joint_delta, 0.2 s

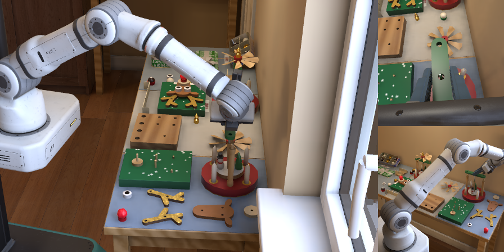R joints 13 51 64 -140 -89 -125, 692 0 194, -15 70 -70, 98 21 -1, 27. Torso joints 437. Camera 940 -1465 1052, -21 84 -51, 97 25 2

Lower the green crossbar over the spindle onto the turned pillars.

R500503502500504497492
